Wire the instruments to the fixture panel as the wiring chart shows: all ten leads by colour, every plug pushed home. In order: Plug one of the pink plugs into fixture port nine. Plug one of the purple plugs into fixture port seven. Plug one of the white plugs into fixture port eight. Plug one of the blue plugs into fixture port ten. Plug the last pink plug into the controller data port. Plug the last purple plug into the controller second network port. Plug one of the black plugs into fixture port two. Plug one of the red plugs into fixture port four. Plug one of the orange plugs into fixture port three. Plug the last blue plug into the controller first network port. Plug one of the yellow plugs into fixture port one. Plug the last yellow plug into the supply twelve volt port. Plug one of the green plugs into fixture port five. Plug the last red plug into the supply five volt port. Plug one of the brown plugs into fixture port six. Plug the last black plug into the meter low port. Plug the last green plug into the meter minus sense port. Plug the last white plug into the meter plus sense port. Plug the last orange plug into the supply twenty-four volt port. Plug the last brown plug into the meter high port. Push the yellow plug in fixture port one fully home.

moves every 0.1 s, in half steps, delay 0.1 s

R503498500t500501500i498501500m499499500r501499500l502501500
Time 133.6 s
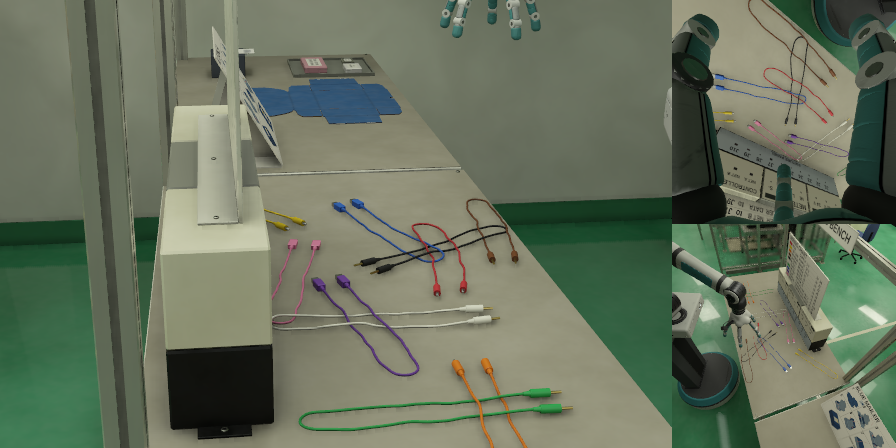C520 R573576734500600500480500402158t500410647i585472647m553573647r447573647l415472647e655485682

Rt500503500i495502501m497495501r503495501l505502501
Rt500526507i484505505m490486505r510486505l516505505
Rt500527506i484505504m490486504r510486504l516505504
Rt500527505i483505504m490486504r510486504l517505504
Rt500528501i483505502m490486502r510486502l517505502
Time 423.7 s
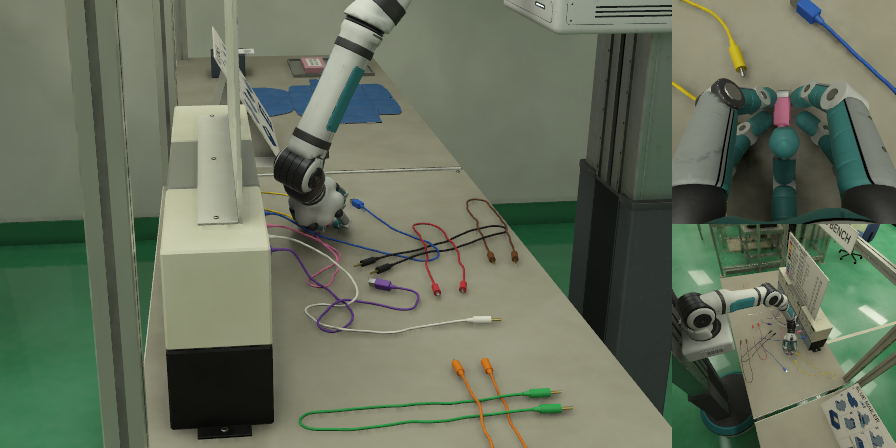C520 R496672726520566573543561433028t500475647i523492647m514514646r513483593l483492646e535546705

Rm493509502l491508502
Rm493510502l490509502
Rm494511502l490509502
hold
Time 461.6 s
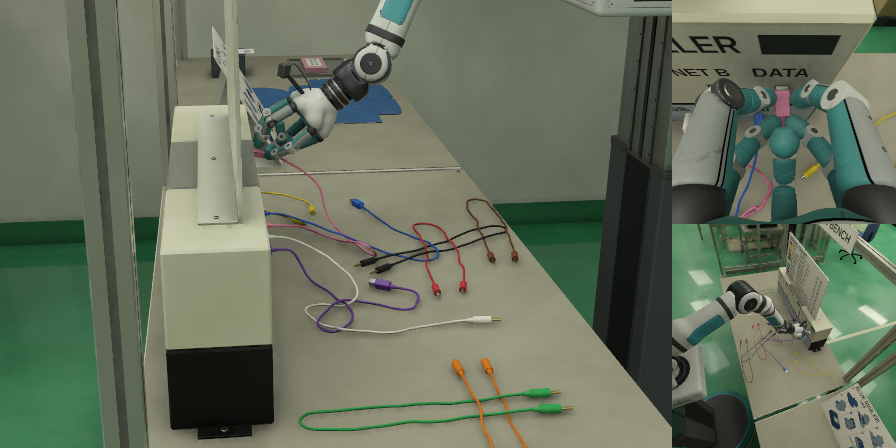C520 R469632716422561490542564565022t500475647i523493647m503511645r513483593l487500646e566508749

hold
R480490498
R479486497
R474484495
R472482495
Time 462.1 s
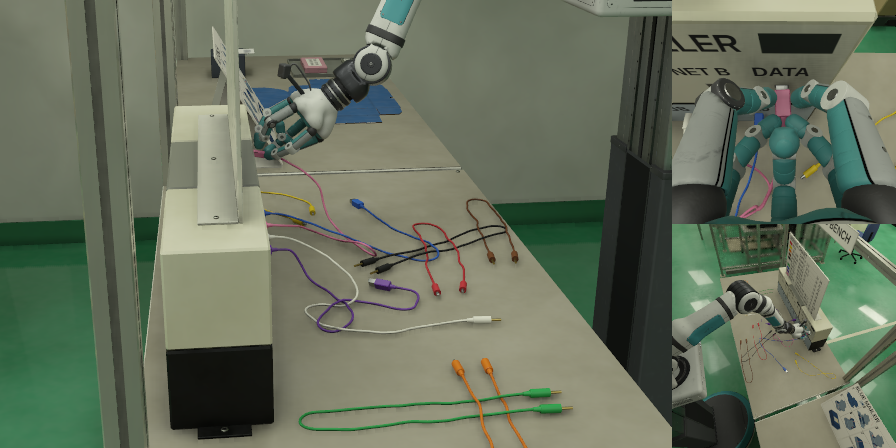C520 R468632716422562491542563565022t500475647i523493647m503511645r513483593l487501646e566508749

R473484494
R474486495
R481492496
R486494498
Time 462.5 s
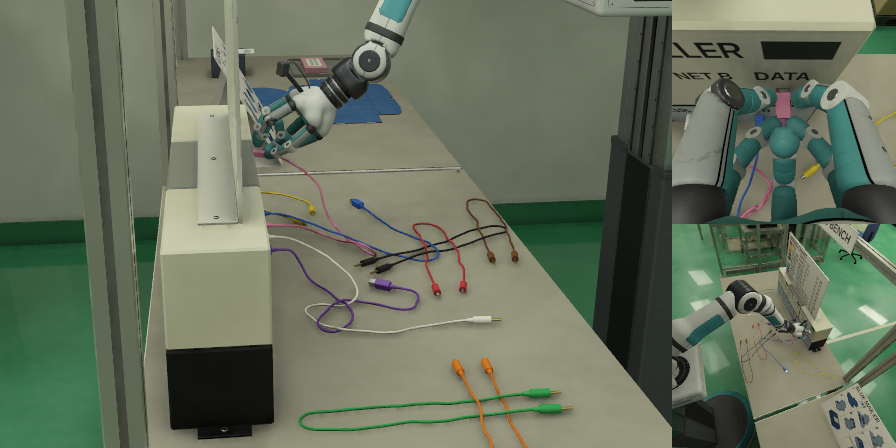C520 R468631716422562491543563565023t500475647i523493647m502513646r513483593l486503646e566507749

R486494498
hold
hold
R486490498
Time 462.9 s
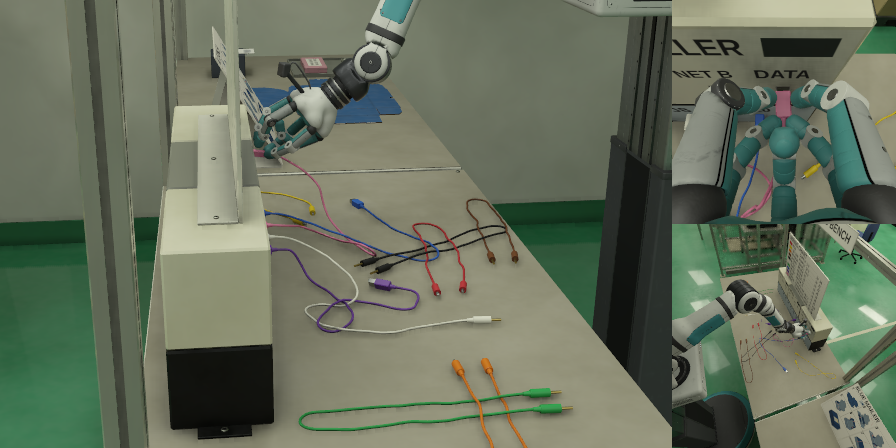C520 R468631716422562491542564565023t500475647i523493647m503512646r513483593l487501646e566507749

hold
R481488496
R476486497
R476488499
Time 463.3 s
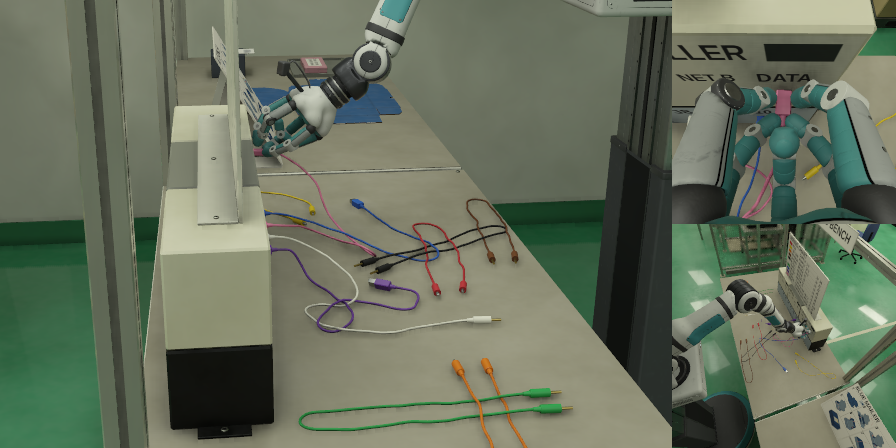C520 R468631715422561491542564565022t500475647i523493647m504510645r513483593l488499646e566507749

R476488499
hold
R480492498
R487496499
R492498500
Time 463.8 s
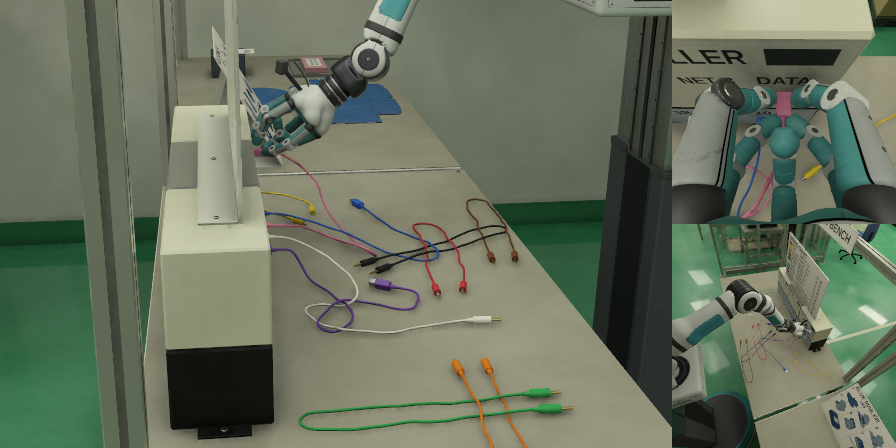C520 R468630716422562490542564565023t500475647i523493647m503511646r513483593l488500646e566507749

R492498500
hold
hold
R493500502
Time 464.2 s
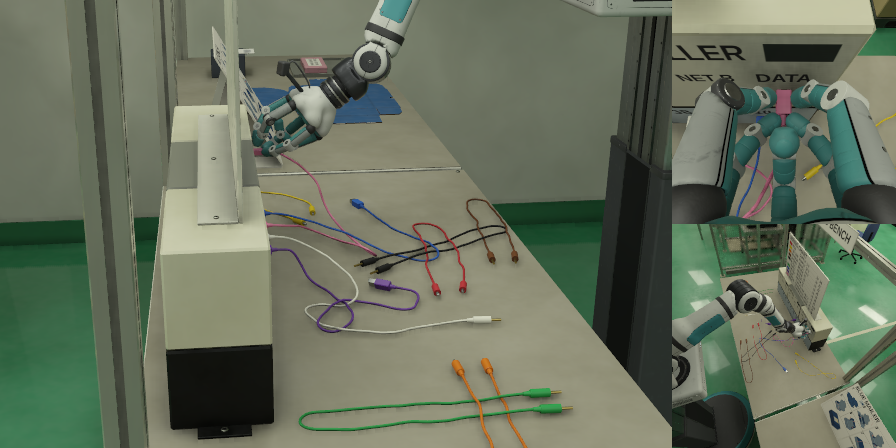C520 R468631716421561490542564565022t500475647i523493647m505509645r513483593l489498646e566507749

R496502502
R494502500
hold
hold
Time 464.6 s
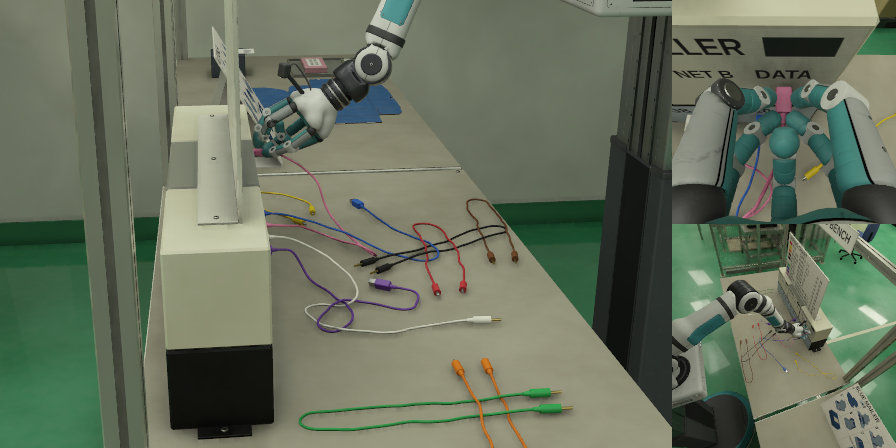C520 R468632716421561490542564565021t500475647i523493647m506507645r513483593l490496646e566508749

hold
Rm504506501l493498501
hold
Rm505505500l493497500
Rm506504500l494496500
Rm506504500l494497500
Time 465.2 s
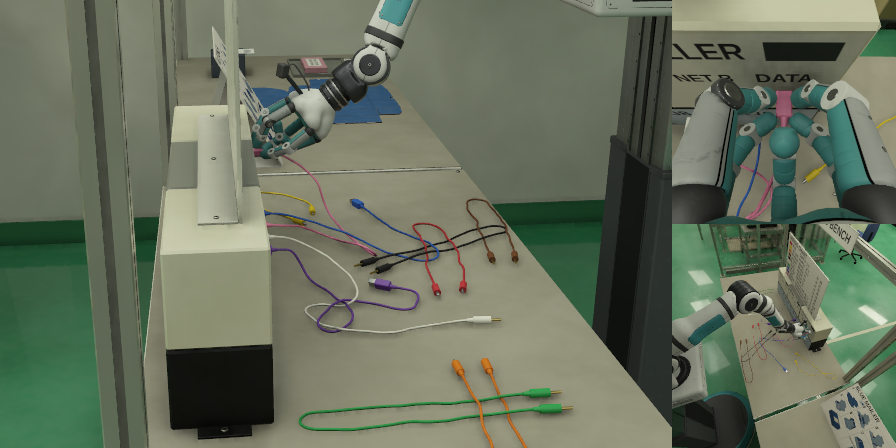C520 R467632715421560490541564564025t500475647i523493647m510513645r513483593l484494646e566508749

Rm505506500l496499500
Rm501504501l499500501
Rm499501501l500501501
Rl501501501
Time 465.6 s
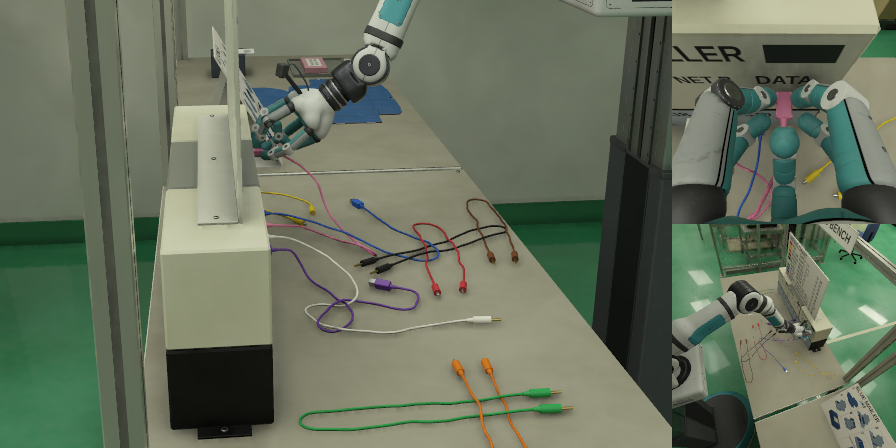C520 R467632715421560490541565564029t500475647i523493647m514517646r513483593l480493647e566508749

Rm498499501
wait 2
R506492503
R512486505
R521476506500500497500
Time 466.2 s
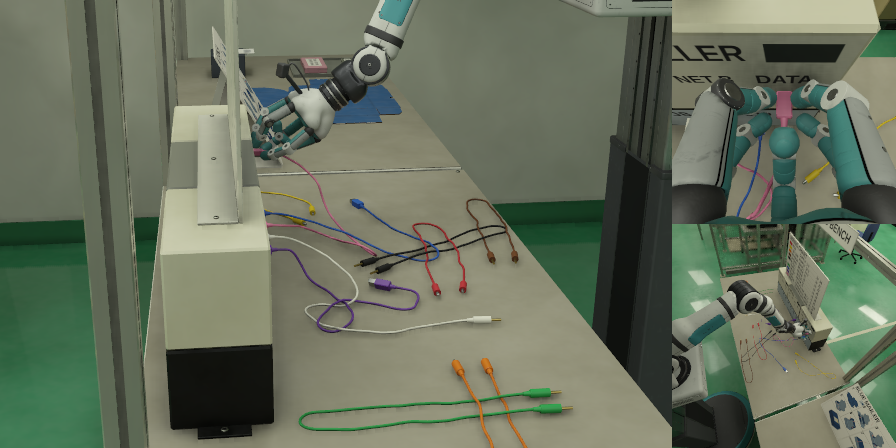C520 R467631715421560490541565564028t500475647i523493647m512517647r513483593l481493647e566508749

R534470507500502494500
R551464509498506490500
R567464513494514486500
R583470517489524482500
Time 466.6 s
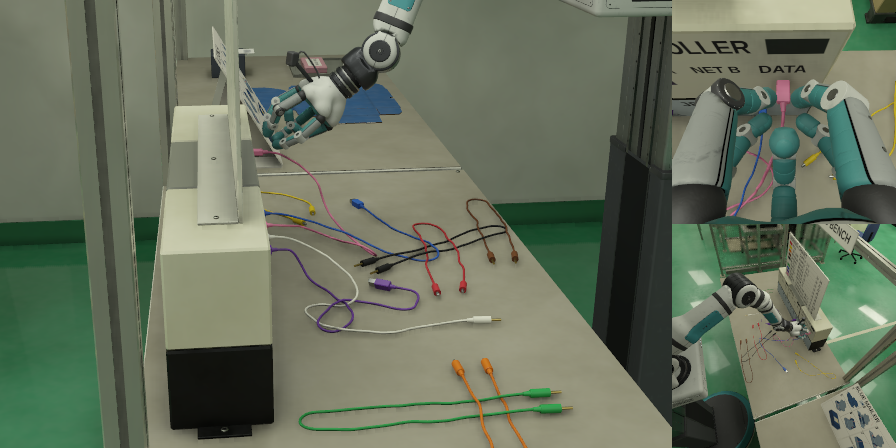C520 R476625717424564492547563562028t500475647i523493647m512517646r513483593l481493647e571495748

R594480522488534478500
R604490529488542478500
R609498533486548479500
R610506537488550481500
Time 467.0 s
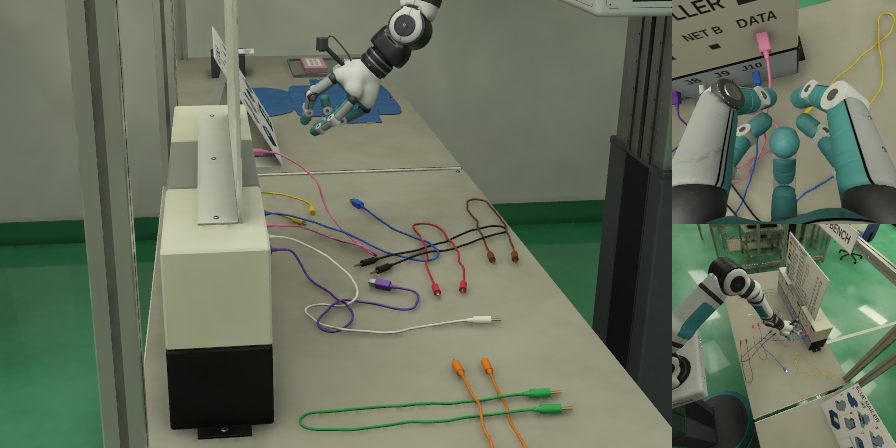C520 R497622722434575504570559541028t500475647i523493647m512517646r513483593l481493647e579483746

R610510540489550482500
R612516541494550483500
R611522543495548485500
R608530543498548487500
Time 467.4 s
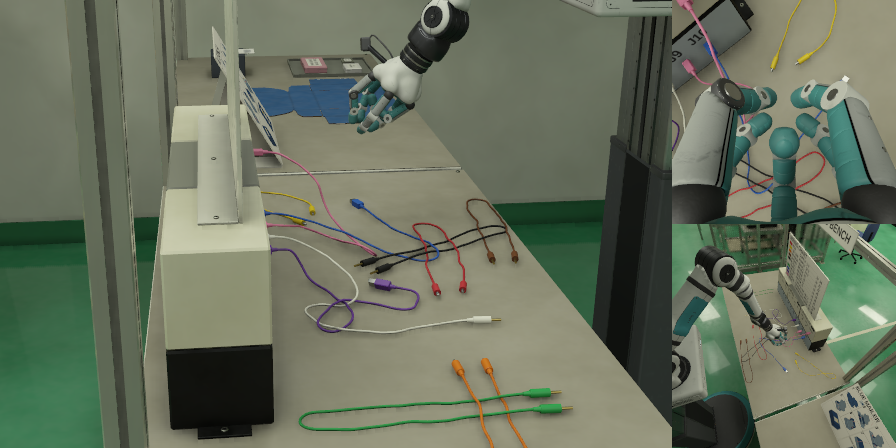C520 R521624731448583520585551508028t500475647i523493647m512517646r513483593l481493647e585478743

R606534544500546489500
R605538546502544489500
R602540546504544490500
R602544546504544493500
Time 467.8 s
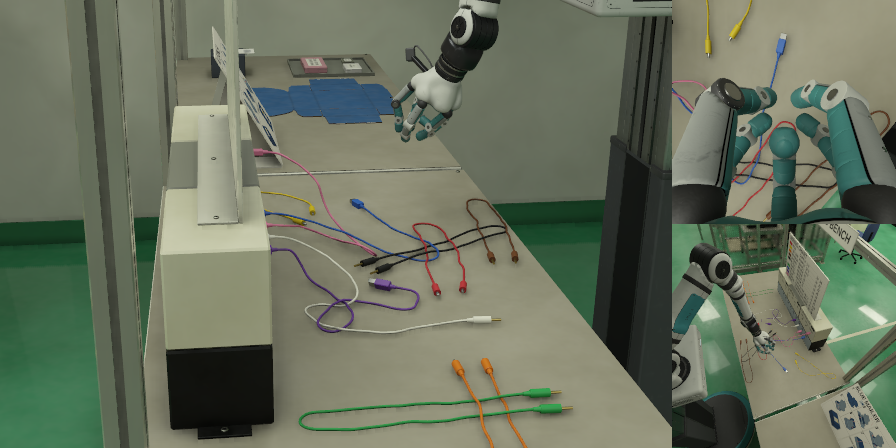C520 R544632740464586535587545479028t500475647i523493647m512517646r513483593l481493647e587481737

R599546546505542494500
R599548546507542495500
R597548546508540494500
R588542541508536497500
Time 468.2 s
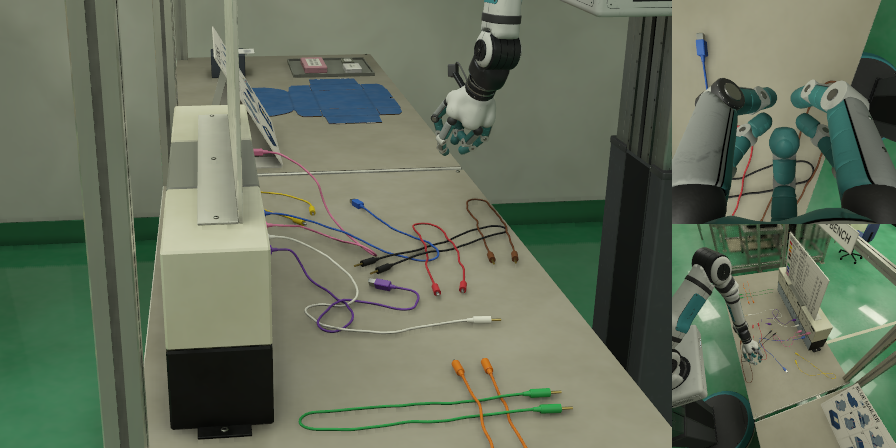C520 R563641749478586546579543457028t500475647i523493647m512517646r513483593l481493647e588487732

R572534534507530498500
R553524525504522498500
R535516519504514498500
R517508511501508499500
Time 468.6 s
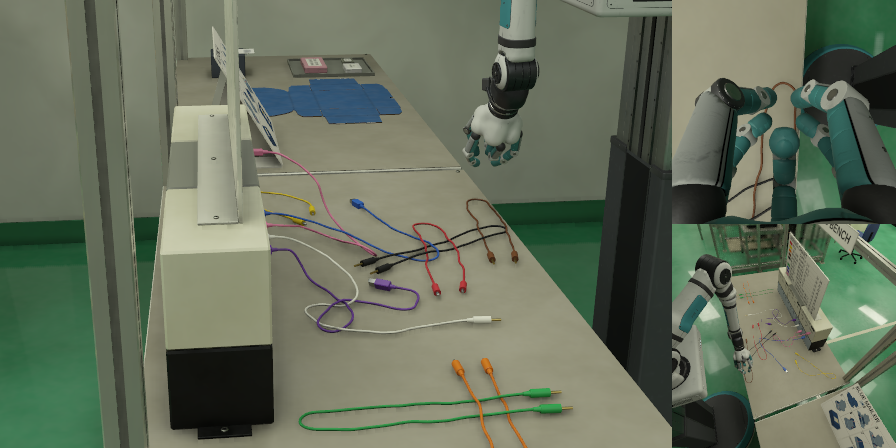C520 R580649757491583555568545442028t500475647i523493647m512517646r513483593l481493647e589496726

hold
hold
hold
hold
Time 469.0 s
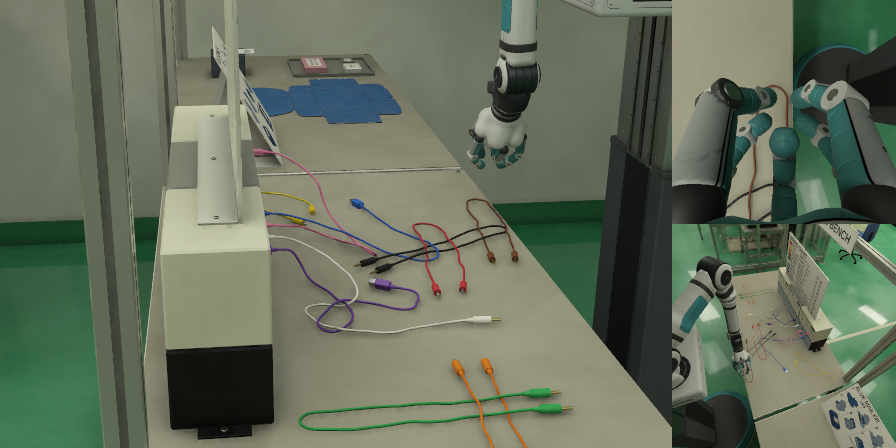C520 R581650757493583555567545441028t500475647i523493647m512517646r513483593l481493647e588496726

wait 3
B502504500
R501498501 B507515500
B513529499
B519540499
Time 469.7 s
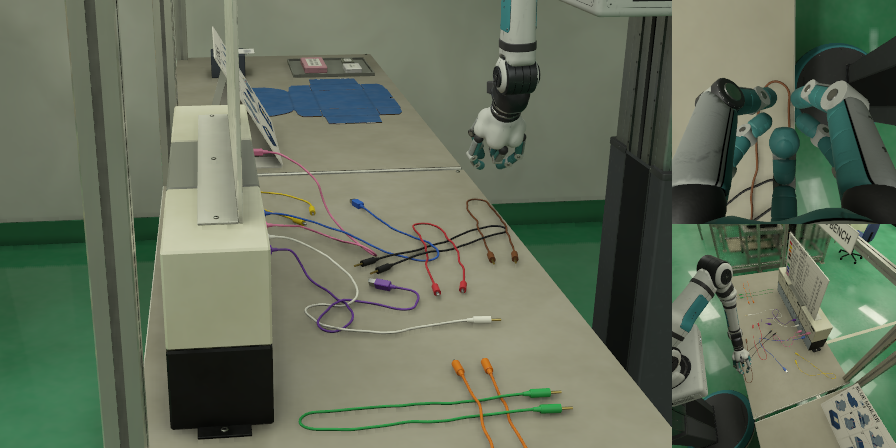C520 R579650752493583555566545440028t500475647i523493647m512517646r513483593l481493647e586496720

B521546499
B520544500
B516535500
B510521500
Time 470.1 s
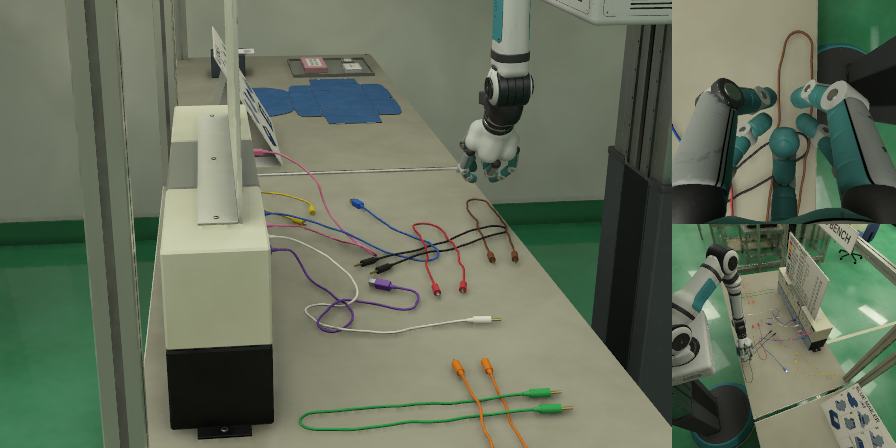C520 R573650732493583555567545441028t500475647i523493647m512517646r513483593l481493647e581496705

hold
hold
hold
hold
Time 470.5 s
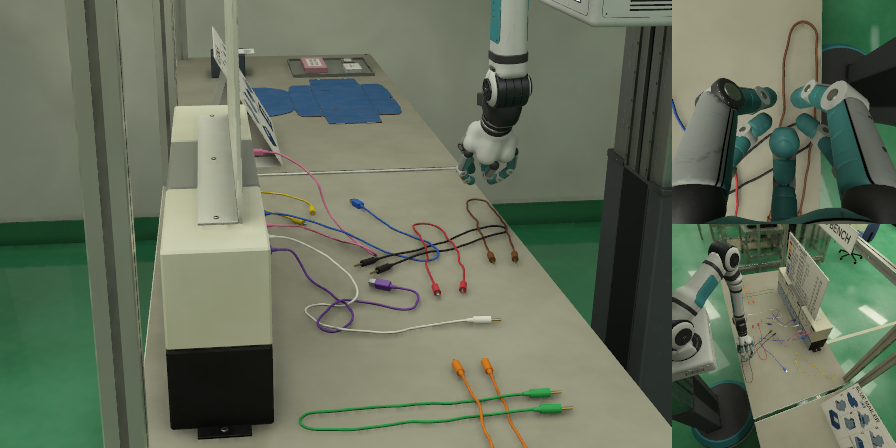C520 R573650731493583555566545440028t500475647i523493647m512517646r513483593l481493647e579496699

hold
hold
hold
hold
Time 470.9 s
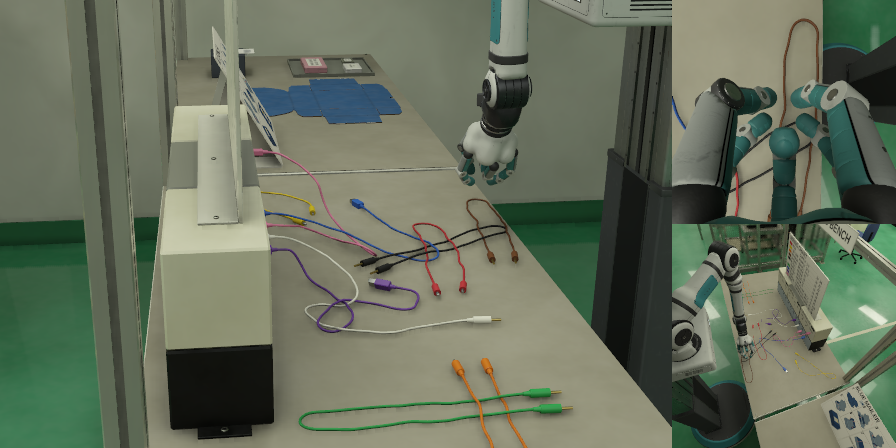C520 R572650730493583555567545440028t500475647i523493647m512517646r513483593l481493647e579496699

hold
hold
R501508501
R503518500
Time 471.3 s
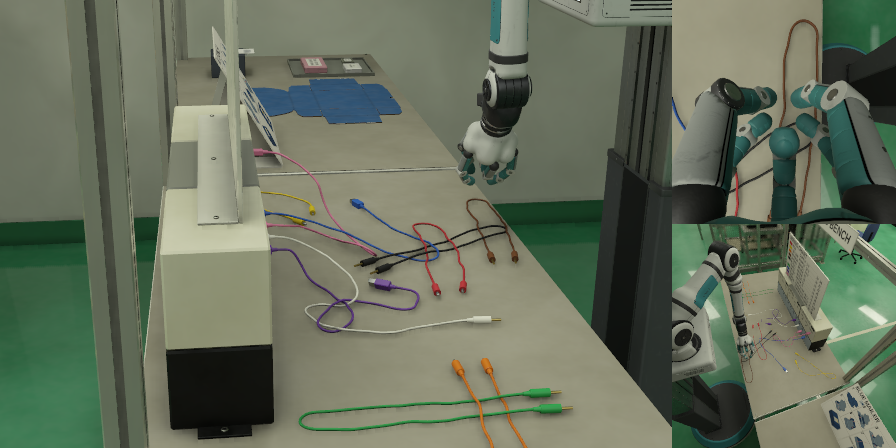C520 R572650730493583555566545440028t500475647i523493647m512517646r513483593l481493647e579496699

R503528500
R503532500
R503532500
R503524500
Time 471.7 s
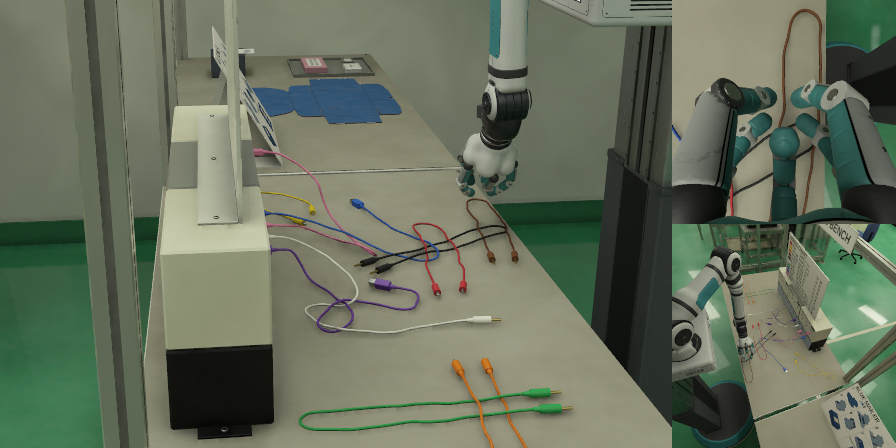C520 R572658730493583555567545440028t500475647i523493647m512517646r513483593l481493647e578504697

R501512501
hold
hold
hold
R500504508
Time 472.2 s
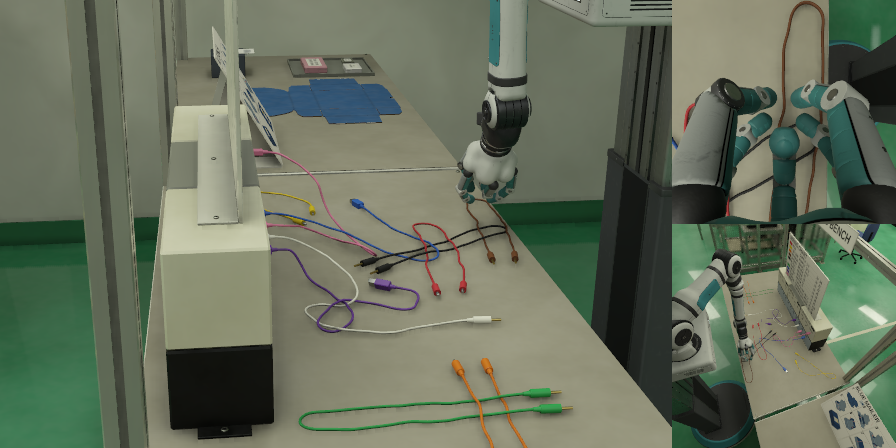C520 R573659729493583555566545440028t500475647i523493647m512517646r513483593l481493647e578505697

R501512517
R500520527
R498528531
R498536531
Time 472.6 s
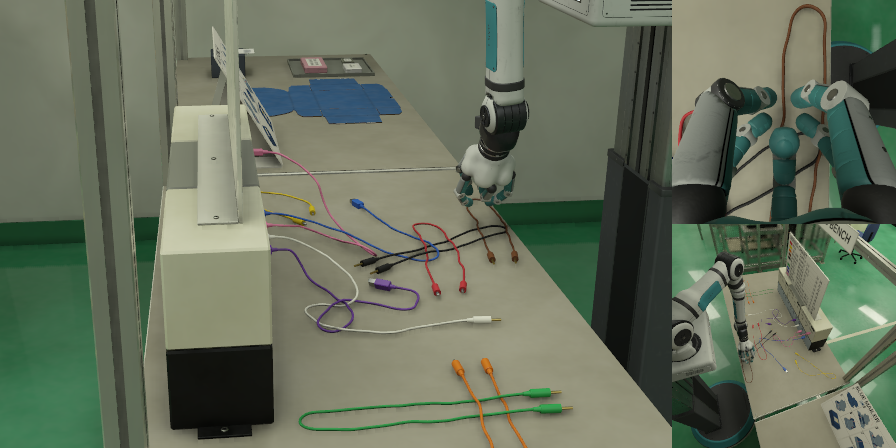C520 R572664734493583555567545440028t500475647i523493647m512517646r513483593l481493647e575510698

R498536526
R501530517
R502524507
R503516503
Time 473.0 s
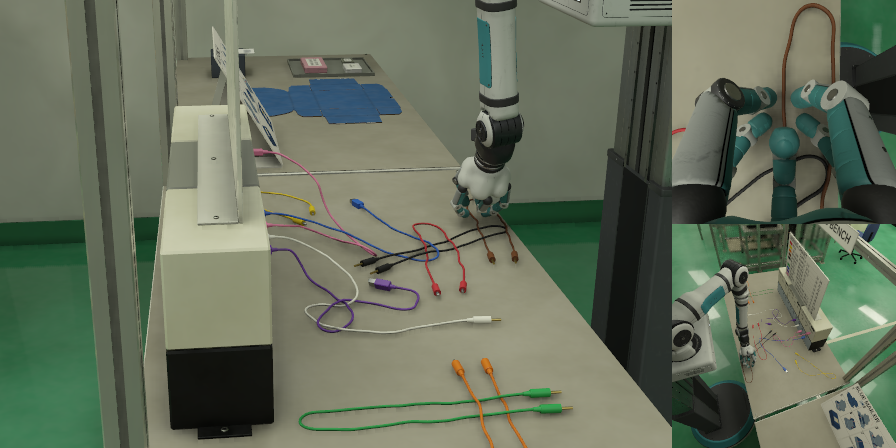C520 R572671738493583555567545440028t500475647i523493647m512517646r513483593l481493647e572517699

R501508501
Rl499501500
Rm498502501l498503501
Rm497503502l496504501
Rm496504502l495506501
Rm493496500l505507500
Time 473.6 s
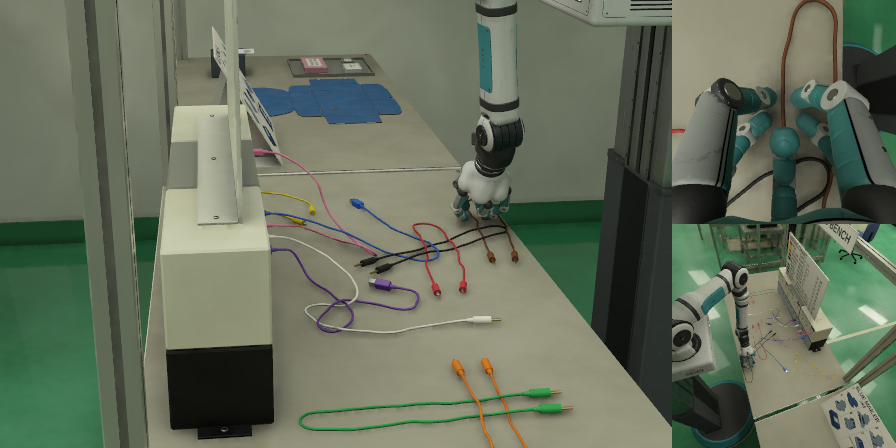C520 R572672737493583555566545440028t500475647i523493647m512515647r513483593l481493647e572518699

R500504503m491492495l510506497
Rm491492494l509506496
Rm494494495
Rl503503498
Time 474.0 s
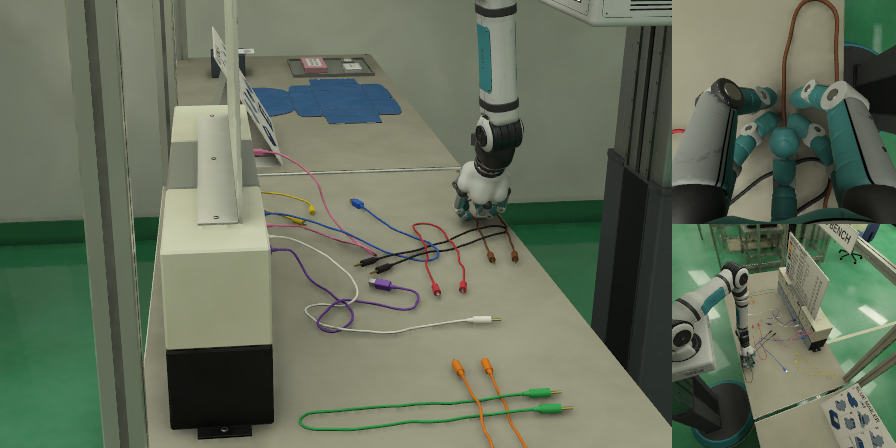C520 R571672738493583555566545440021t500475647i523493647m504508642r513483593l490498644e572519699

Rl503502499
hold
hold
hold
hold
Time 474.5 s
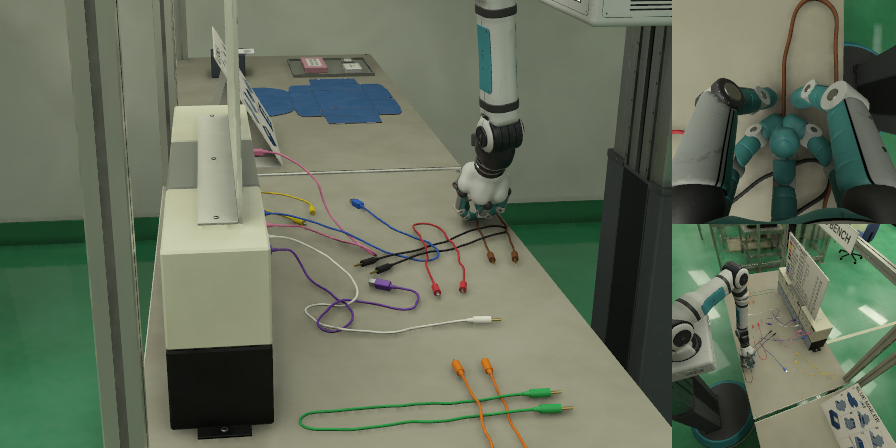C520 R572672738493583555566545440020t500475647i523493647m503507642r513483593l491499643e572519699

R496498507500496500500
R489498515500490500500
R481498523500482500500
R474500531500474500500
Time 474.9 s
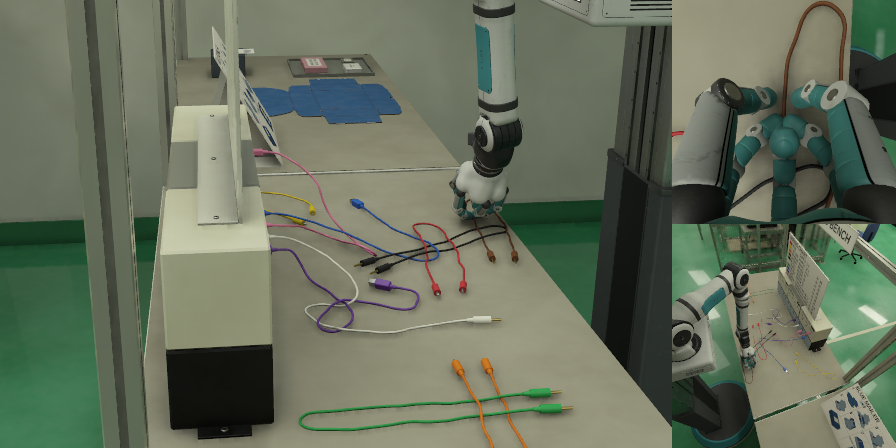C520 R570672739491583555570545444020t500475647i523493647m503507642r513483593l491499643e571518700

R470500535500470500500
R467498538500470503500
R467498538500474503500
R469498539500480500500
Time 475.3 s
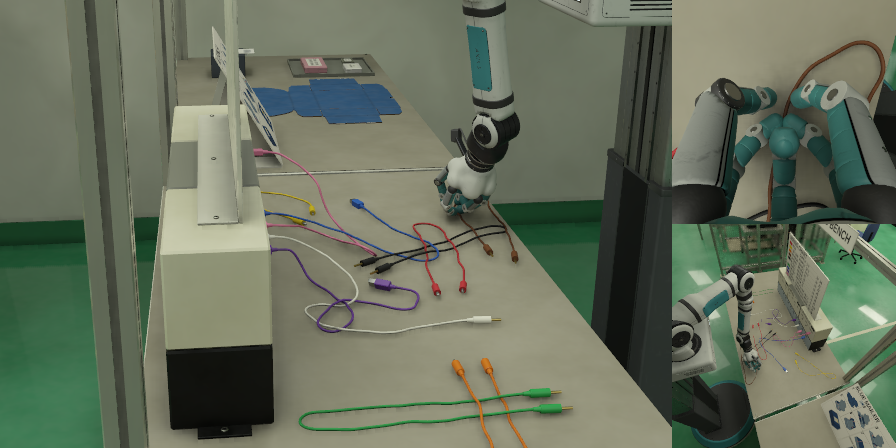C520 R562672747479583552580545460020t500475647i523493647m503507642r513483593l491499643e566519705

R467498538500486500500
R466498539499488501500
R468498541500490503500
R469498539501490501500
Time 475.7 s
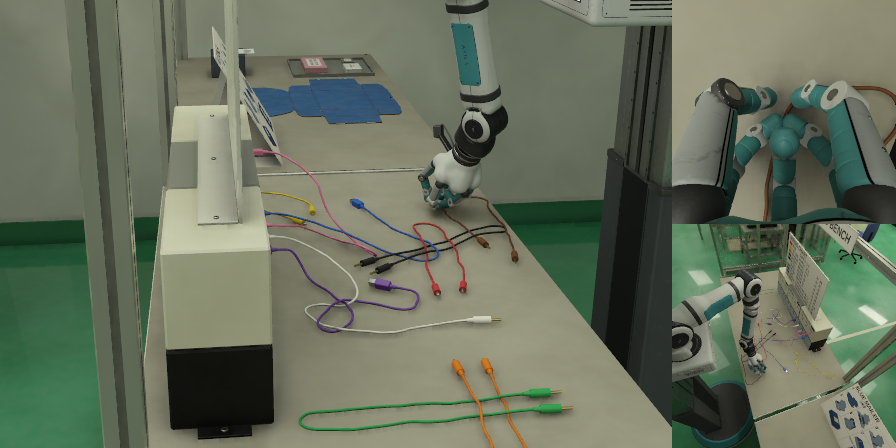C520 R554672755474583549584545469020t500475647i523493647m503507642r513483593l491499644e559519715

R469500539500490500500
R468500541499490501500
R468498541499490501500
R469498539500490500500l502502499
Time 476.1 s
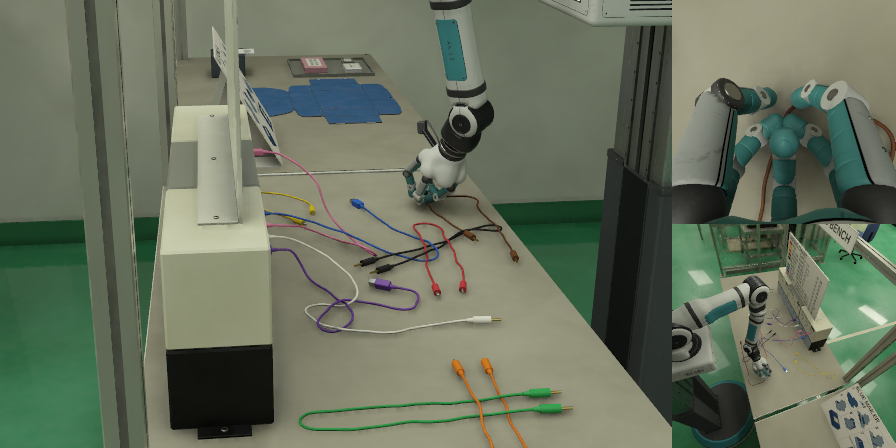C520 R546672764470583546586545476020t500475647i523493647m503507642r513483593l491499644e551519730

R467498538501492501500l503502499
R466498539501492501500
R469498539500490500500l504502498
R472500536499492501500l505503497
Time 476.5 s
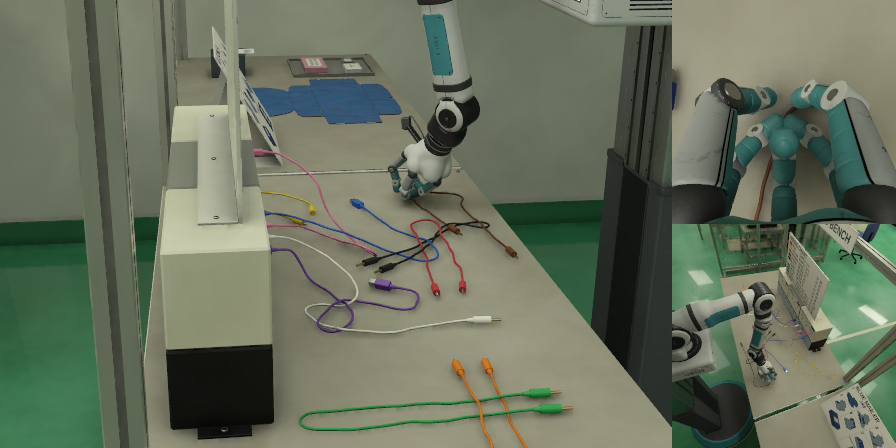C520 R539672771467583545587545481020t500475647i523493647m503507642r513483593l492500644e548519738

R480500528499494501500
R488498519500496500500
Rl504503498
Rl505503498
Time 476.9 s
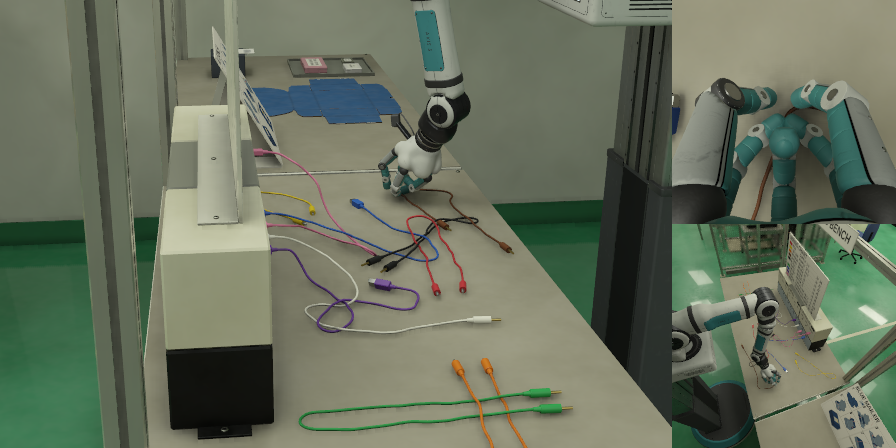C520 R535672776465583543588545485020t500475647i523493647m503508642r513483593l493501644e546519747

R501500501
Rl504503497
R501498501l505504497
R501492501l506504497
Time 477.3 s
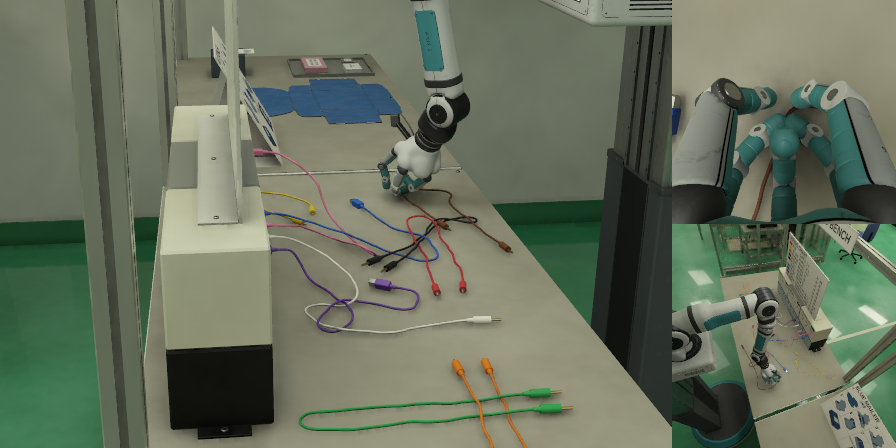C520 R535672776465583543588545485021t500475647i523493647m504508643r513483593l494501644e546519747

R503482497500502500500
R504470493500504500500
R505460491500506500500
R505452488500508500500
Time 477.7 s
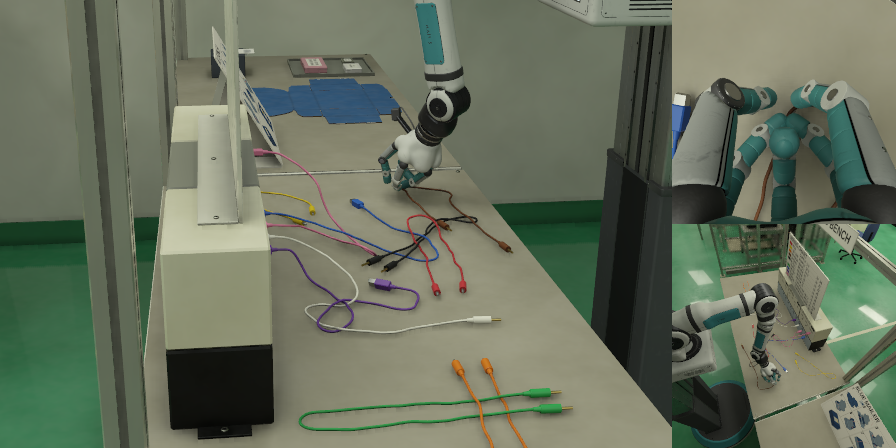C520 R535666774466583544587545482021t500475647i523493647m505509643r513483593l495502644e547513745

R507450487500508500500
R506452484500508500500
R506454481500508500500
R506454479500506500500
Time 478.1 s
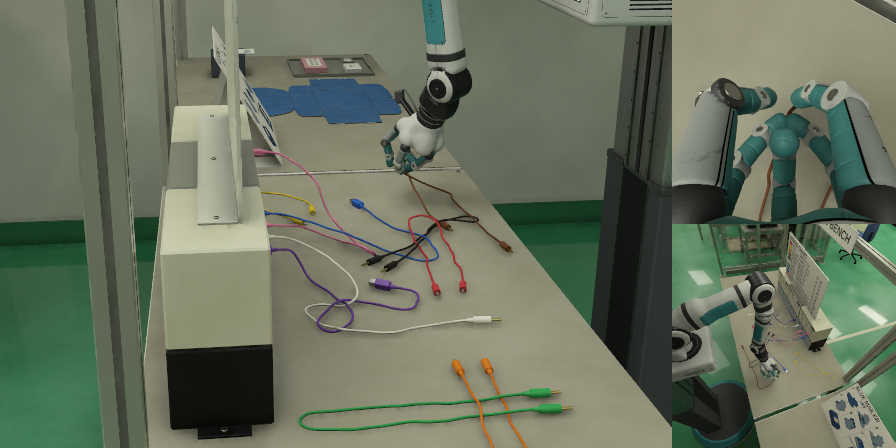C520 R536657771469583546586545477021t500475647i523493647m505509643r513483593l495502644e550505742

R509454478500508500500
R509454478500508500500
R509454478500508500500
R506454481500508500500
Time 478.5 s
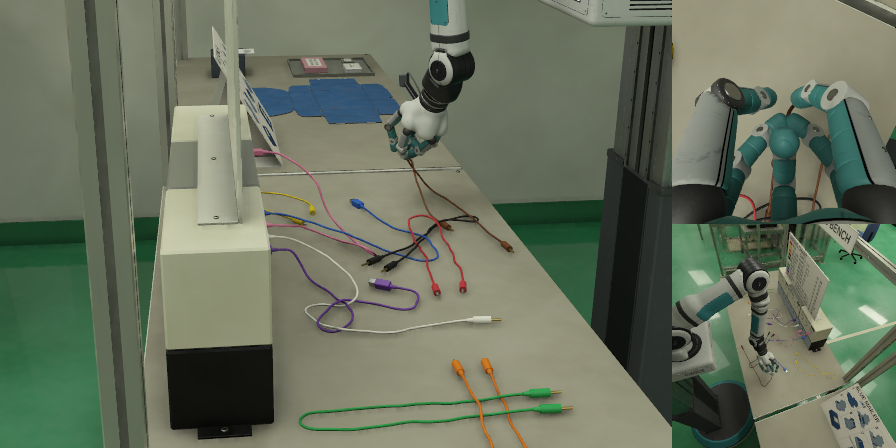C520 R538646765471583548585545472021t500475647i523493647m505509643r513483593l495502644e556492735

R504452484500506500500
R501450490500506500500
R500450497
R497452500500504500500
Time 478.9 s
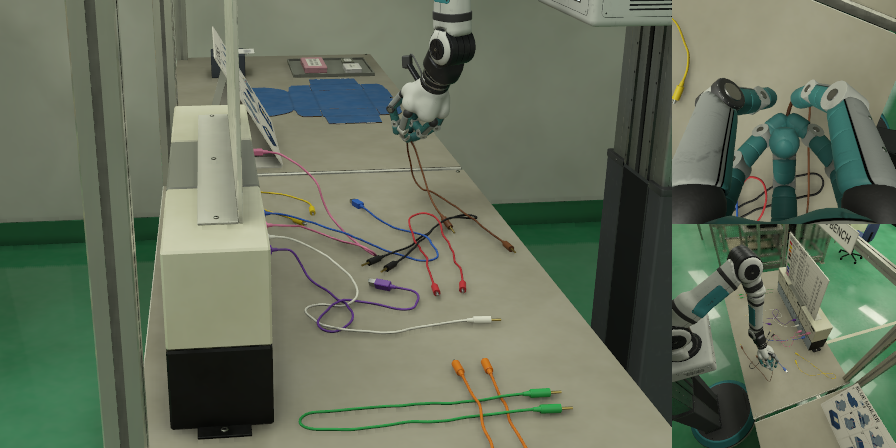C520 R538636762473583549583545469021t500475647i523493647m505509643r513483593l495502644e562482735

R497454503
R499464501500502500500
R500476503
R500488503501502499500
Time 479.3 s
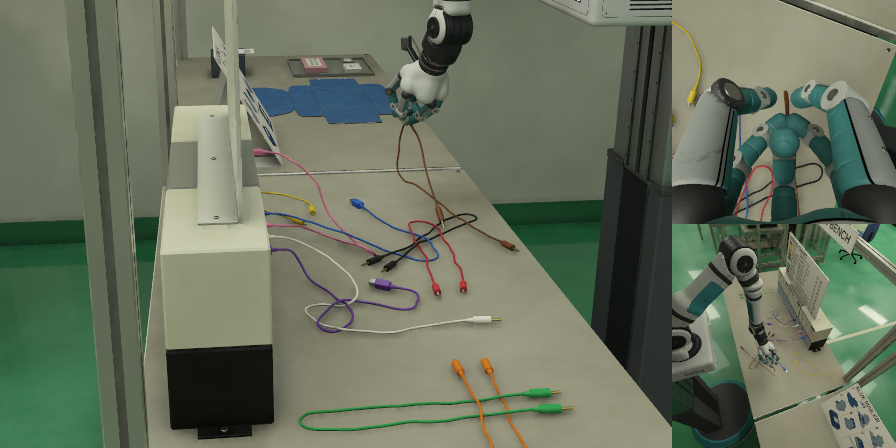C520 R538628762474583549583545467021t500475647i523493647m505509643r513483593l495502644e566475736

R500496503
hold
hold
hold
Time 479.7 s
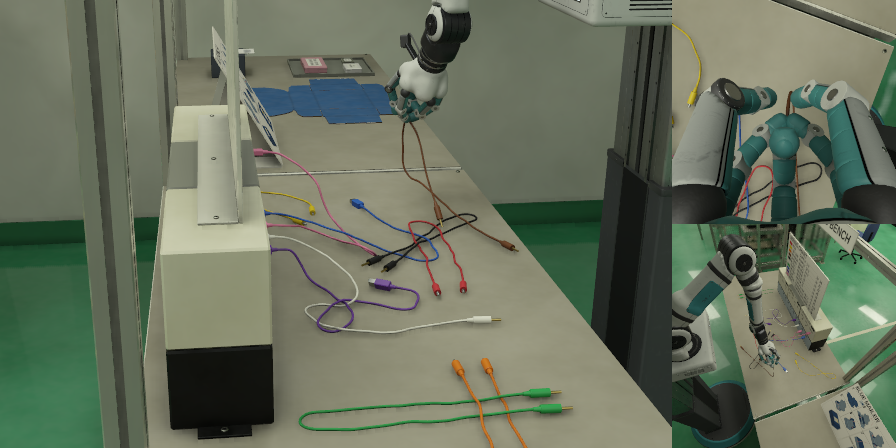C520 R538628762475583550583545467021t500475647i523493647m505509643r513483593l495502644e566475736

hold
hold
hold
R503504511
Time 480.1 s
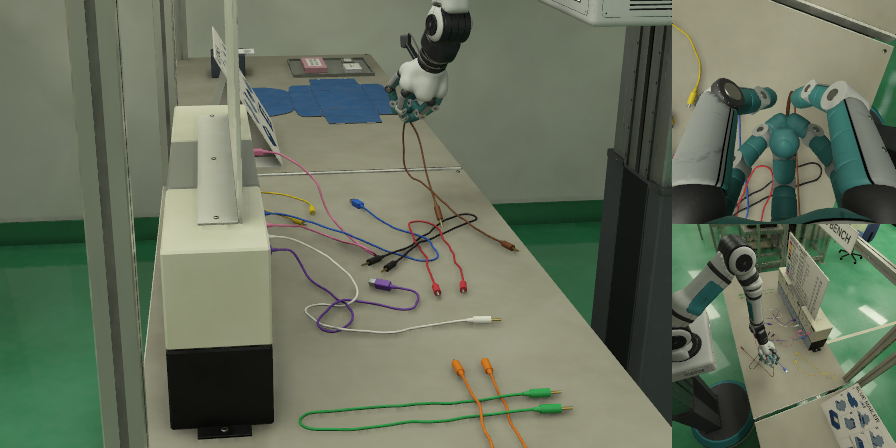C520 R538628762475583550583545467021t500475647i523493647m505509643r513483593l495502644e566475736

R506510522
R508520538499502501500
R509526549499504501500
R510534553500506500500
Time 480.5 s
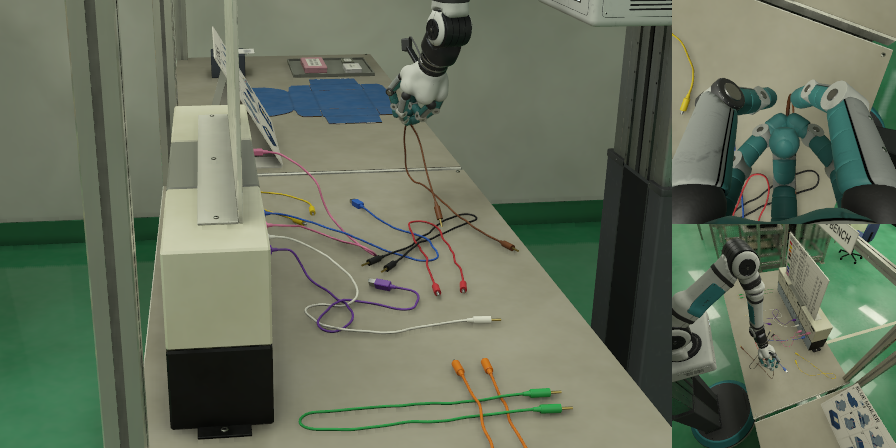C520 R539631768475583550582545466021t500475647i523493647m505509643r513483593l495502644e564477739

R509540552500506500500
R507550548500506500500
R507554542
R506556538500504500500
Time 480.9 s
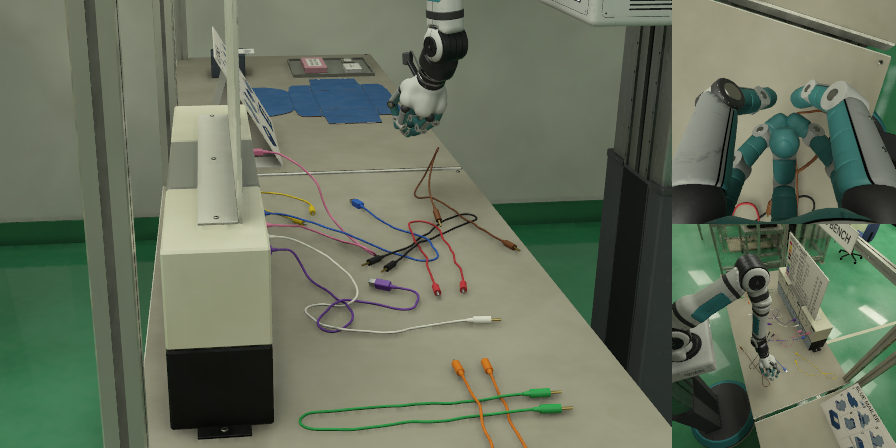C520 R540643780478583551581545462022t500475647i523493647m505509643r513483593l495502644e554489748

R504558537501506501500
R506558535500506503500
R505556532499506501500
R502552527
